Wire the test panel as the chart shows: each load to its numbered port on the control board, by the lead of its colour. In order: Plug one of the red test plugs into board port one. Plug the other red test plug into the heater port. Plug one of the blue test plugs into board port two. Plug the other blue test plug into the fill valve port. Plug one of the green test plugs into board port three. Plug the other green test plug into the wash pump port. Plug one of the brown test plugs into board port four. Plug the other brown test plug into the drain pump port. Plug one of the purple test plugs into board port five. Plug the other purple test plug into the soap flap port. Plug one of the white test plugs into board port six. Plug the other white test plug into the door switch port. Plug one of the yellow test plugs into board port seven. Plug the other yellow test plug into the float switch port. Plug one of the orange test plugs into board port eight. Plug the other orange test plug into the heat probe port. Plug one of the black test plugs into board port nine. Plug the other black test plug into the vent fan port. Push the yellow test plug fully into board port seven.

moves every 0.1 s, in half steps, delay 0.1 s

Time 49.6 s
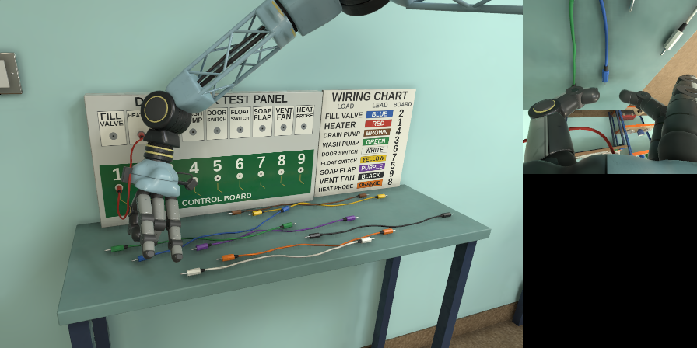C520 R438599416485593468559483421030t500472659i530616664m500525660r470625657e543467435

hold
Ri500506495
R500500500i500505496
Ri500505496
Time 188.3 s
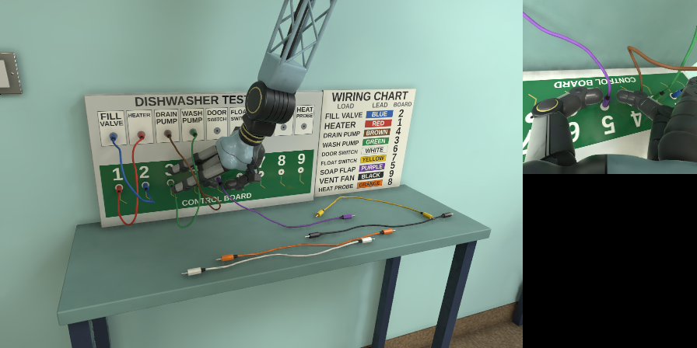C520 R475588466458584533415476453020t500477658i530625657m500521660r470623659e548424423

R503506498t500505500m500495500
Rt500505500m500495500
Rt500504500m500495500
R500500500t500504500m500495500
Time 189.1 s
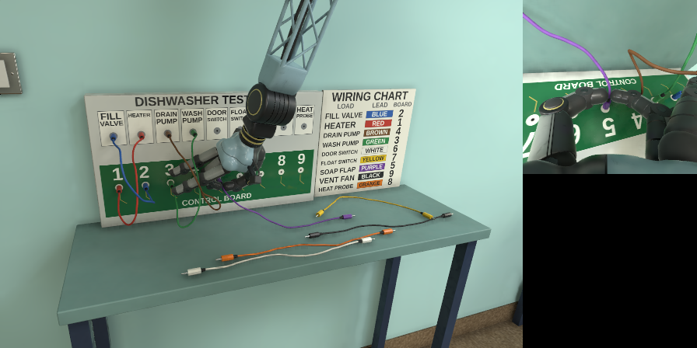C520 R475589466458584533415476453001t500486659i530625657m500510661r470622660e548425423

Rt500500499m500494499
Rt500504497i500499501m500493496r500502498
R499500503t500508494i500495504m500487492r500498501
R498498504t500510494i500491508m500487491r500494505
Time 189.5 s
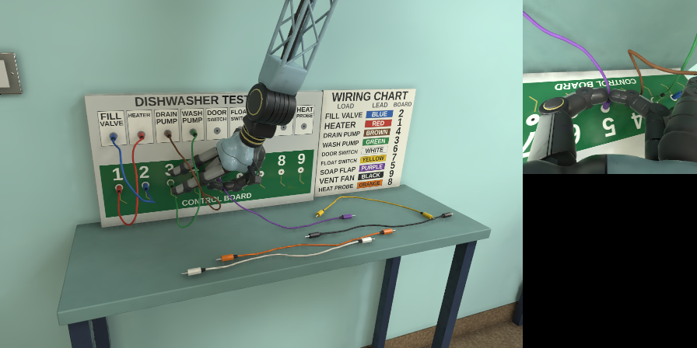C520 R475589466458584533415476453000t500486658i530623658m500508660r470620661e548425423

R499496506r500493506
R498494508t500510495i500492506m500486492r500494504
R497494511t500511494i500492506m500484490r500495503
R497494514t500512493i500492506m500481488r500495503
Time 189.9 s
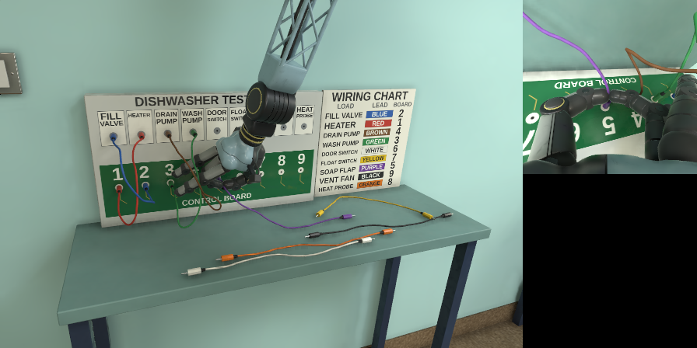C520 R475588467458584533415476453000t500487658i530613667m500508659r470610668e548424423

R496496519t500514492i500492505m500479486r500493504
R496496524t500515490i500497502m500477484r500492505
R494494528t500515490i500499501m500475483r500493504
Ri500497501r500495503
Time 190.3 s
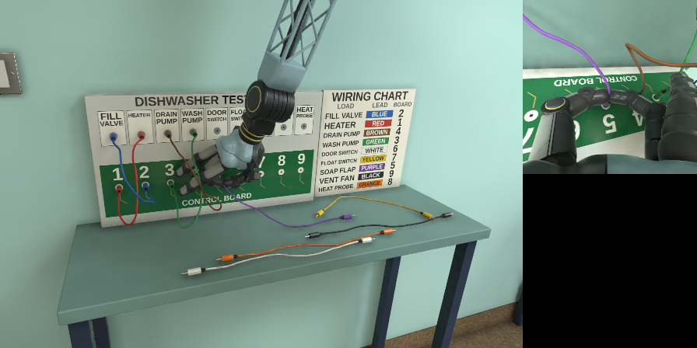C520 R475588468458585533415476453000t500489656i530608670m500507658r470602673e548424423

Ri500499500m500476484
R494494520i500501499r500498501
hold
hold
R495496515
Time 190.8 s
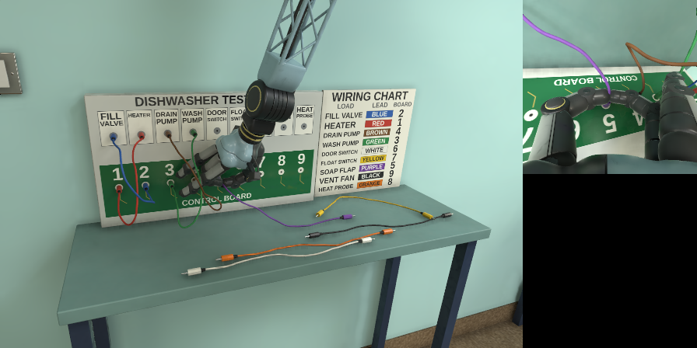C520 R475588468458584533415476453000t500489656i530602674m500507658r470599675e548424423

R496500509
R498500504
R499500503i500503498r500499500
R499498503t500511493m500482488r500503498
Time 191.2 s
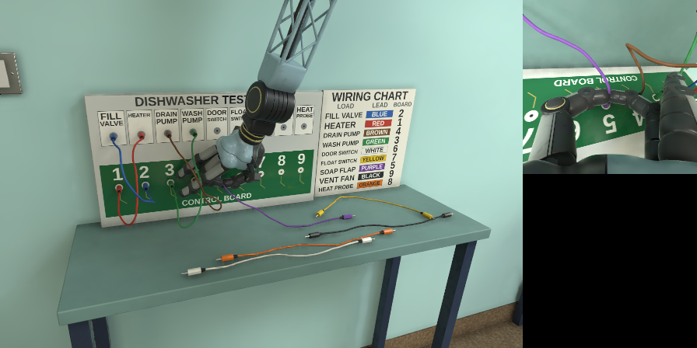C520 R475588468458584533415476453000t500489656i530602674m500506658r470599675e548424423

R501498502t500500498i500514491m500497496r500514491
Rt500490501i500520485m500512501r500522485
Rt500487502m500516502r500522484
Rt500487502m500515502
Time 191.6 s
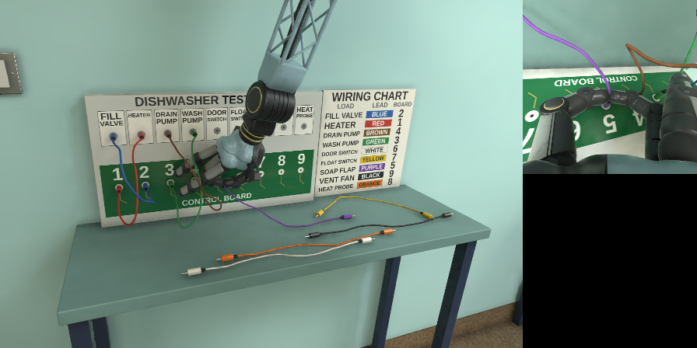C520 R475588468458584533415476453005t500484657i530613667m500513658r470615665e548424423

Rt500493501i500507494m500508501r500506495
Rt500498500m500502500r500502498
Rm500499500
R502498499498500501500
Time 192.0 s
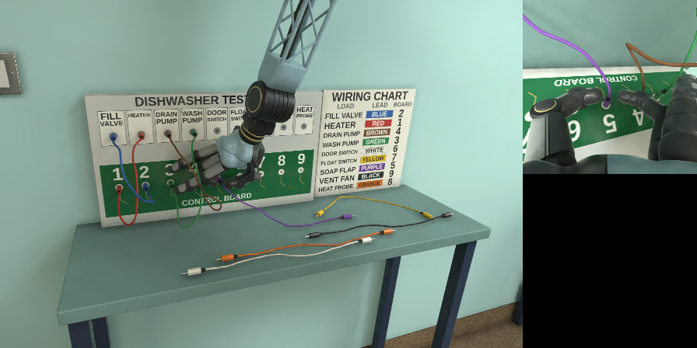C520 R475588468458584533415476453024t500476658i530616664m500523660r470624657e548424423

R505494497i500505496
R514490496498502504500
R527488495495504510500i500505496
R547484499492506514500i500505496
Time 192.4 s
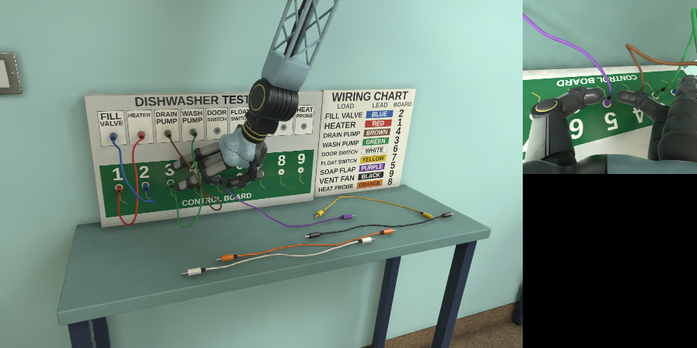C520 R477586467455583532415472455023t500476658i530620661m500522660r470624657e554423427

R571482507492508517500i500505495e592488560
R590482512492510517500e595484553
R608492514493516511500i500504496
R624502516492524505500
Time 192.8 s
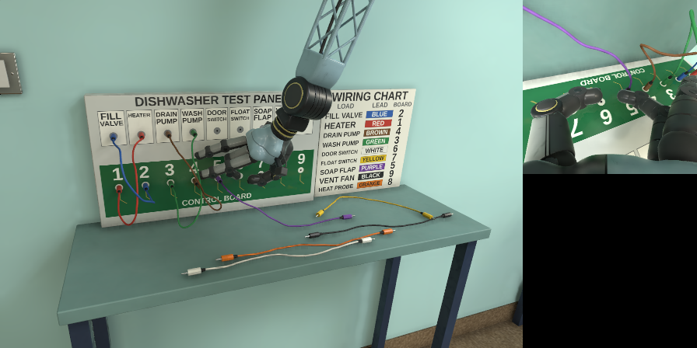C520 R495583469450580532415461464023t500476658i530621661m500522660r470624657e572419437

R631510512483534496500
R630514503475546487500
R626520494472562482500
R622524487473574479500i500505496
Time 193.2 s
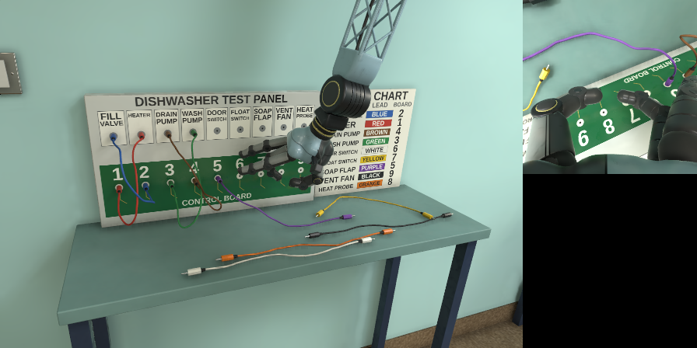C520 R523586470466588533407464500023t500476658i530621660m500522660r470624656e578414437

R616524486477580482500
R610522490482580483500i500503497
R592520496488570484500
R569516501491560486500
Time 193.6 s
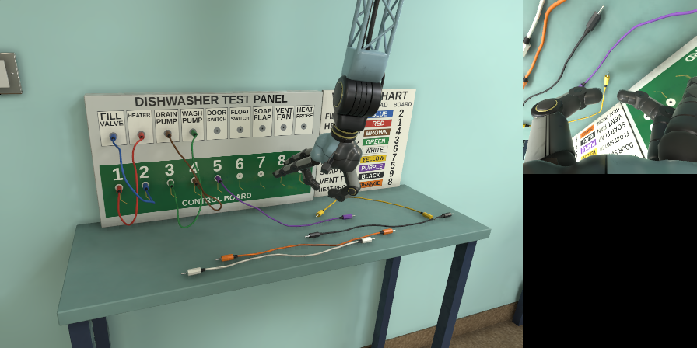C520 R547591468494595531418477553023t500476658i530625657m500522660r470624656e564412427

R560516505493552485500
R551516510494546487500
R540516515495542489500
R534516521496536490500
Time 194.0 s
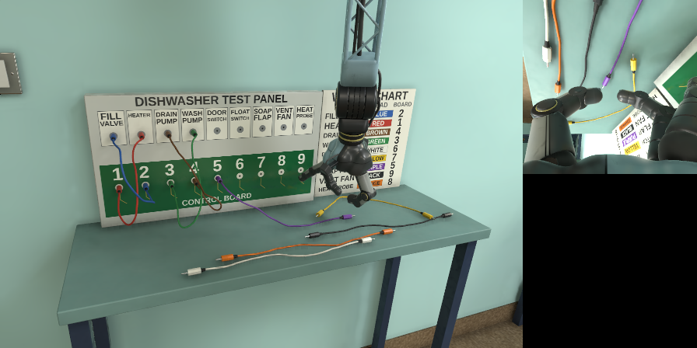C520 R559594470511596525441486579023t500476658i530625656m500522660r470624656e545418415

R523516521499528491500
R513514520500518493500
R503510517500510496500
R500506512
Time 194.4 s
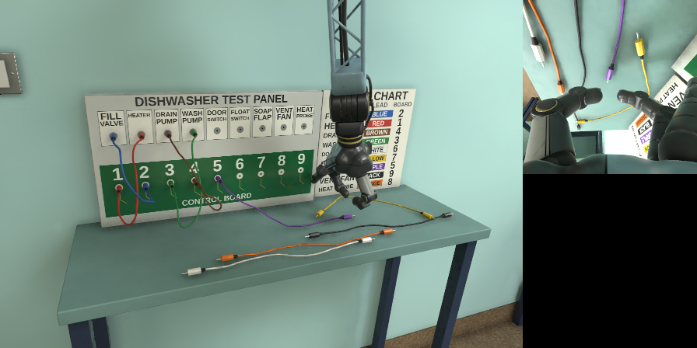C520 R562597474519596522453490588023t500476658i530625656m500522660r470624656e532429407

hold
hold
hold
R496510498501498494500
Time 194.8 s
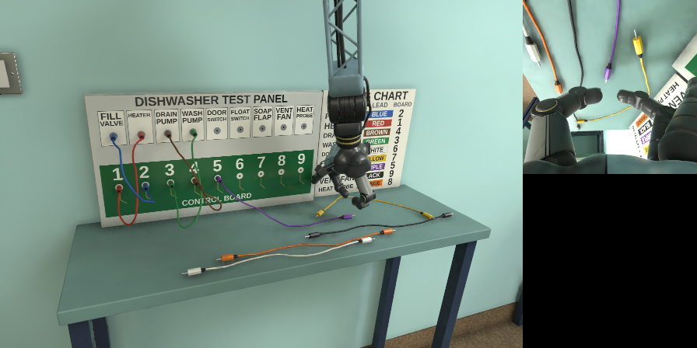C520 R562598475520596522453490588023t500476658i530625656m500522660r470624656e531430406

R493520497504496488500
R488528496509496480500e420584422
R486534497510494475500e410610403
R487538499510494475500e417620399
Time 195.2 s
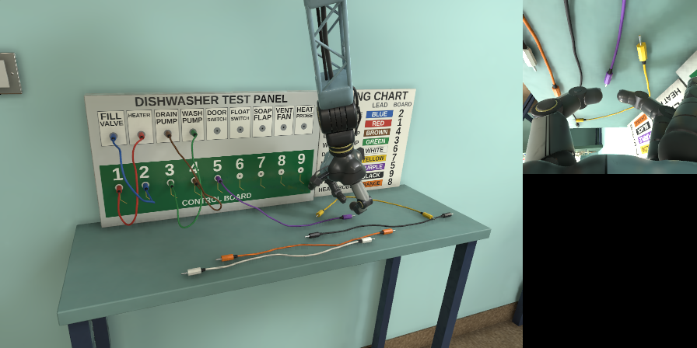C520 R561603474531591526449492586023t500476658i530625656m500522660r470624656e517445393

R487536499511494479500
R492532498509496485500
R497526499
R498520501t500503500m500497500
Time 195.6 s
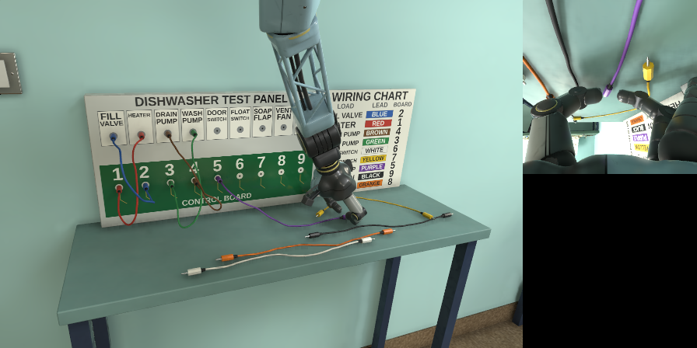C520 R559609474540586532446493584023t500476658i530625656m500522660r470624656e508463379

R500514500t500505500m500495500
R499510498m500495500
Ri500499501m500495500
R498508501500500500500t500502501m500495500
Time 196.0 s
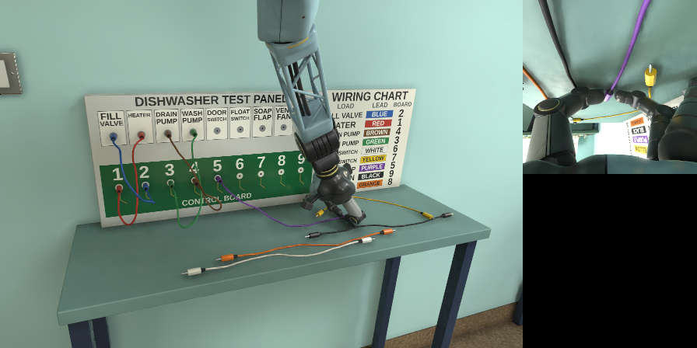C520 R560610474540586532446493584013t500480656i530626656m500517660r470624656e508464379

Ri500499501m500495500
Rt500502501m500495500
Rt500498501m500499499
Rt500504498i500496504m500491494r500499502
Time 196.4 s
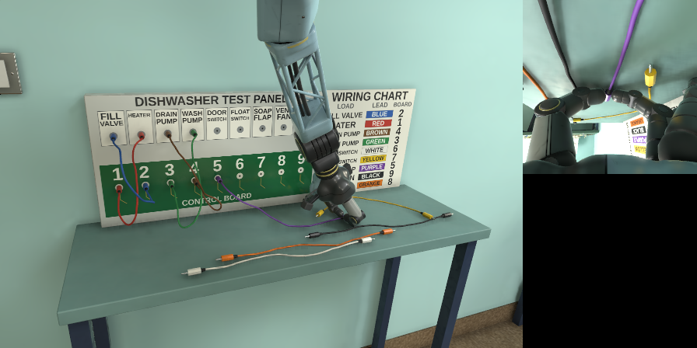C520 R560610474540586532446493584008t500481657i530625656m500513660r470624656e508464379

Rt500510495i500493506m500482488r500496504
R500508500t500515493m500477485r500493506
Ri500492506m500478486r500493506
R500504500t500516492i500493506m500476485r500492506
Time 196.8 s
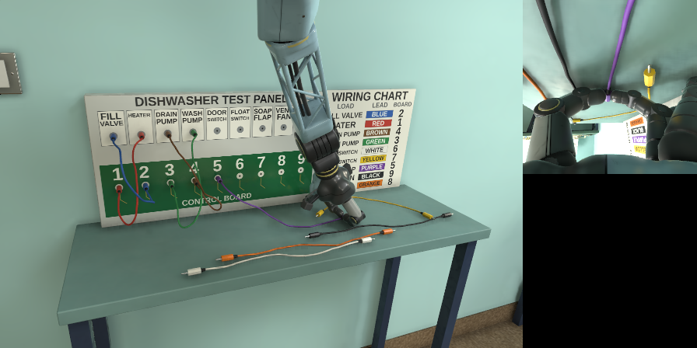C520 R559610474539586533446493584006t500482656i530623658m500511659r470619662e508464379

R500500500i500492506r500492506
R502490499t500516491r500492506
R503478498i500492506m500475483r500492505
R502462499i500492506r500492505
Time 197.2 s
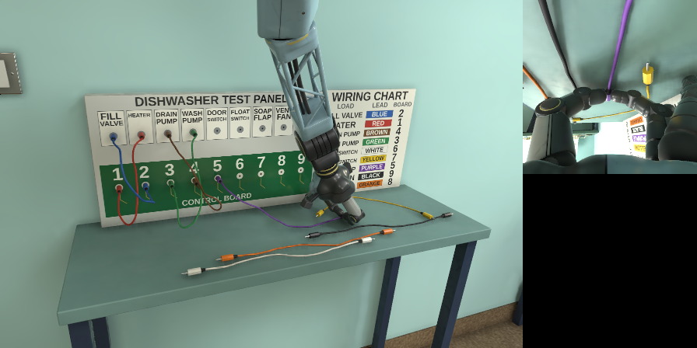C520 R559608474539586533446493584005t500483657i530616663m500511660r470609669e508462379

R500446500t500513492i500492505m500479486r500492505
R500450500t500510494i500492505m500484490r500492505
R503474501t500507496i500492505m500488493r500492504
Rt500509495i500492505m500486491r500496502
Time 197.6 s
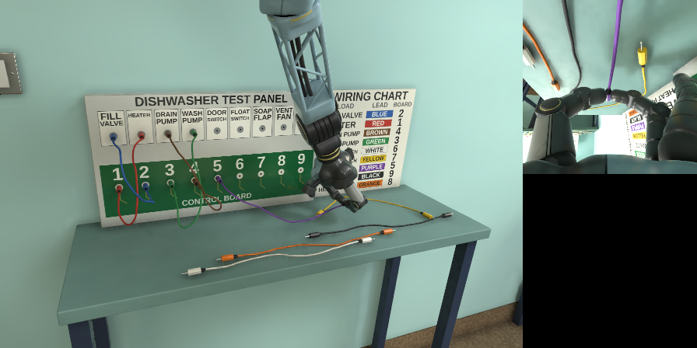C520 R560600474540586532446493584005t500483657i530608669m500511660r470601674e508456377

Rt500507496i500492505m500488493
Ri500491504r500499500
R501498497i500492504
R498496494500496500500
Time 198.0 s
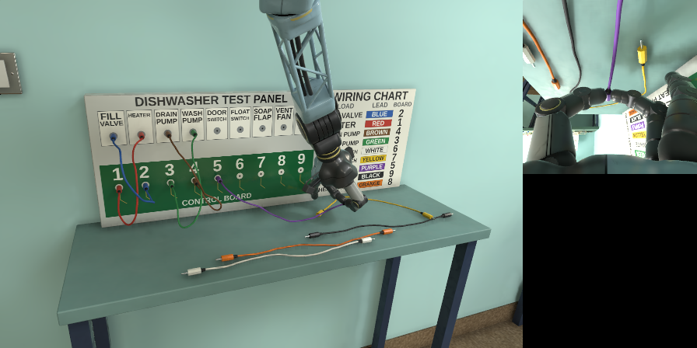C520 R560599474540586532446493584005t500482657i530597675m500511660r470596676e508455376

R497492488500492500500r500498501
R490480480501484502500
R482468478502474503500e517432494
R472456482502466503500t500508495m500487492
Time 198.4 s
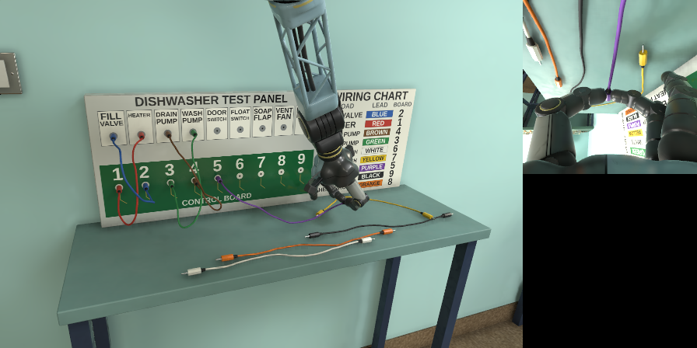C520 R557596471535586537437492577005t500482657i530594676m500511660r470595677e510446375

R468450483500460504500t500510494m500485490
R461446487500456504500t500512493m500481488
R458444493502454506500t500514492m500479486
R453444497500454507500t500515491m500476484
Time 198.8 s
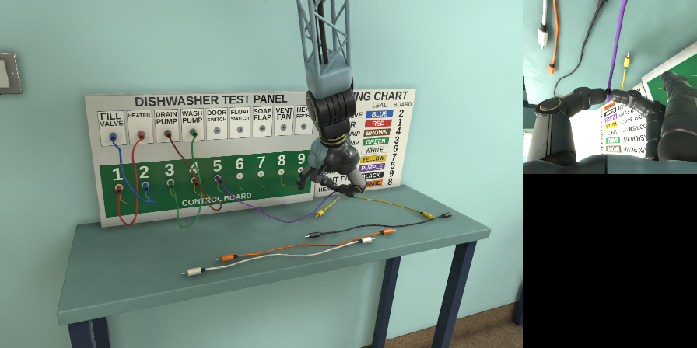C520 R549585468518587547416489553005t500483657i530594677m500511660r470594677e522423382

R450442499500452507500t500516490m500475483
R448436500498446508500t500518489m500474482
R442430499498442508500
R444432502498444508500
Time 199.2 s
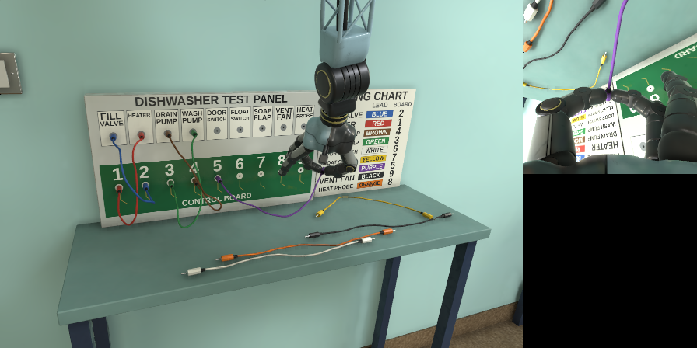C520 R537571467495587549403485518005t500483658i530594677m500511661r470594677e542403392

R447440503495448508500
R449444501495452508500
R453446504495454508500e598454547
R452454507494458506500e587468544
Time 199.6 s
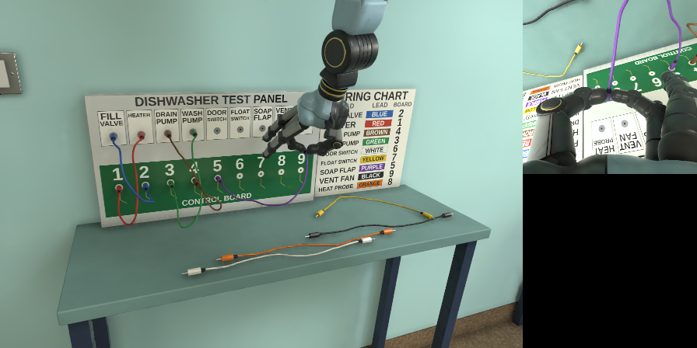C520 R525559467475587542403480483005t500483658i530594677m500512661r470594677e561391401

R451462509494460506500e583480549
R450470515496464505500
R448476523496470505500
R449488528495476503500
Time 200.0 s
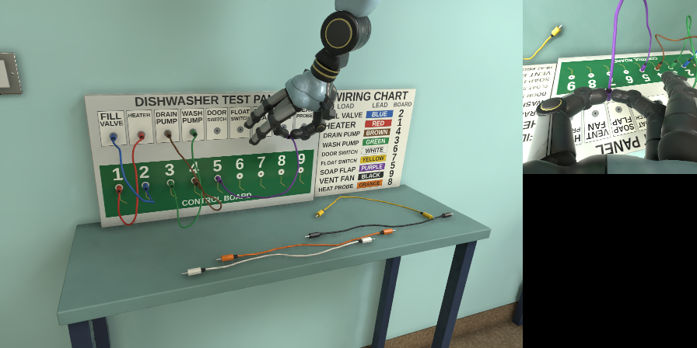C520 R514552470463587532412477459005t500483658i530594677m500512661r470594677e575388410

R457502529497486502500
R469512526
R479512516t500516489m500474482
R489506509t500513492i500498501m500479487r500498500
